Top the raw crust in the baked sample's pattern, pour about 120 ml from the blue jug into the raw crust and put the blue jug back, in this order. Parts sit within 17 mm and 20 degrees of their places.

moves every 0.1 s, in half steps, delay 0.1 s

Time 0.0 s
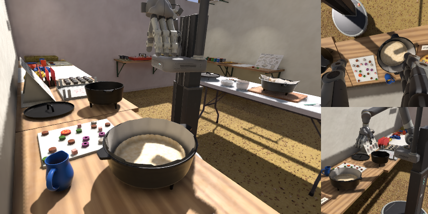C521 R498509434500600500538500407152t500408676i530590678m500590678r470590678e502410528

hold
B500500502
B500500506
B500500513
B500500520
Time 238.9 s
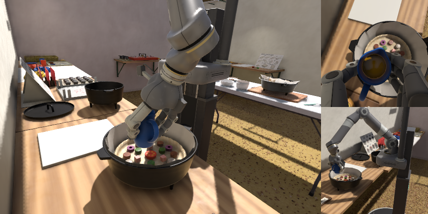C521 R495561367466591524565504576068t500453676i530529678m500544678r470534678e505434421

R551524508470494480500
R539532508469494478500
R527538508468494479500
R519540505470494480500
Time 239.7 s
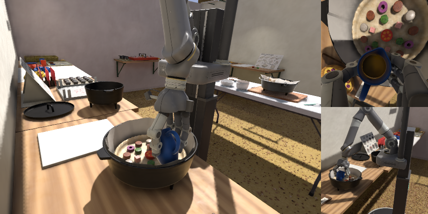C521 R508578369493598480561520577068t500453676i530529678m500544678r470534678e500426433

R498508501493498495500
R498500501
hold
hold
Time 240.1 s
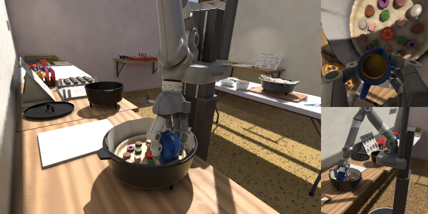C521 R509579369495597477561521577068t500453676i530529678m500544678r470534678e500426432

hold
hold
hold
hold
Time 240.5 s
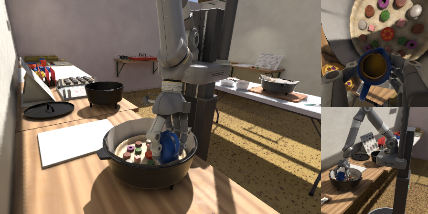C521 R508579369495597477561521577068t500453676i530529678m500544678r470534678e500426433

hold
hold
hold
hold
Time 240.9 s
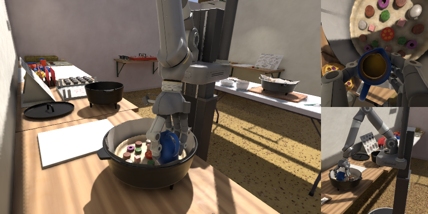C521 R508579369495597477561521577068t500453676i530529678m500544678r470534678e500426432

R498504501492500493500
R498510501485500490500
R503510505487500489500
R505502504488500491500
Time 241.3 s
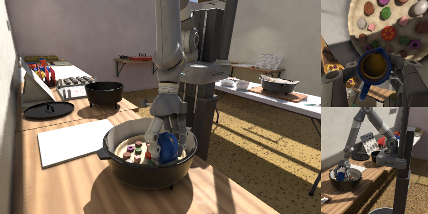C521 R508581369501595470562523575068t500453676i530529678m500544678r470534678e506425431

R501496502488500491500
R499492498486500492500
R497496502486500492500e538504486
R497498502479500487500
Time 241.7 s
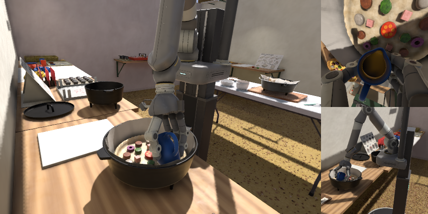C521 R509581369507592462564525573068t500453676i530529678m500544678r470534678e516424428

R497500504473500481500
R494498506470500480500
R492498507474500482500
R497498504482500487500
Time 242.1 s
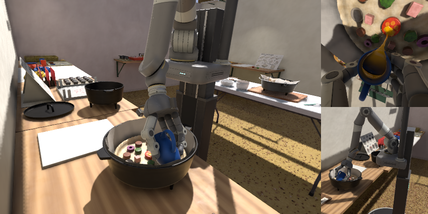C521 R508580369519580443568531567068t500453676i530529678m500544678r470534678e512429424

R500498504486500492500
R499498503490500494500
R497498504493500495500
R499496503493500495500
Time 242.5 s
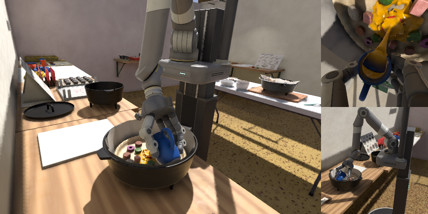C521 R508580369523574437570532564068t500453676i530529678m500544678r470534678e507432422

R500496504492500493500
R498498505492498493500
R497498504491500491500
R499496503489500492500
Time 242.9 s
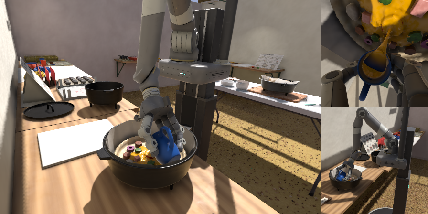C521 R507580370527569432571533562068t500453676i530529678m500544678r470534678e502435422

R497498504489500492500
R496498505488500491500
R496498505485500490500
R497498506485500490500
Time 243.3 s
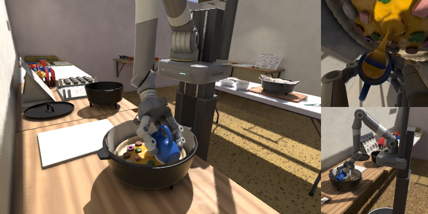C521 R507579370531561427573533559068t500453676i530529678m500544678r470534678e497438421

R497498506485500490500
hold
hold
R501498502499498498500
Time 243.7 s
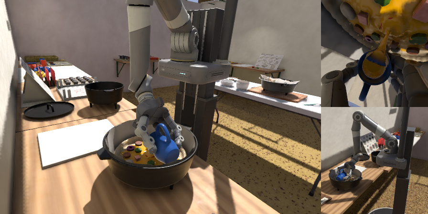C521 R506579371534554423575534556068t500453676i530529678m500544678r470534678e488443421

R501498502500498500500
R499500498505500504500
R504500495512500509500
R508500493522500515500
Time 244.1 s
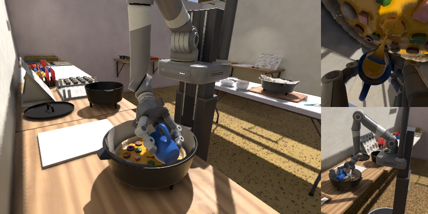C521 R507579370533558425574534558068t500453676i530529678m500544678r470534678e492441421

R506500494527500519500
R505500493527500519500
R505500493527502519500
R506498494530502520500
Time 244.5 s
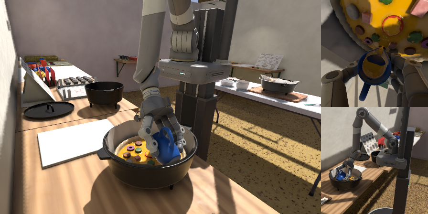C521 R508580369525573437569532564068t500453676i530529678m500544678r470534678e504433422

R504498495530500520500
R503498496528500521500
R503498496527500519500
R503496496522500515500
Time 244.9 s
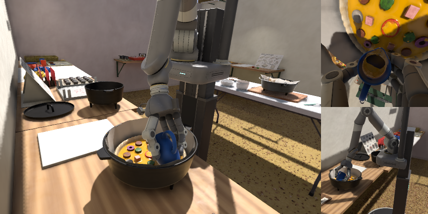C521 R509581369511589456564527571068t500453676i530529678m500544678r470534678e519426426

R500496500518500513500
R502498503518500511500
R499498498513502511500e460498515
R493498492507502512500e442506514
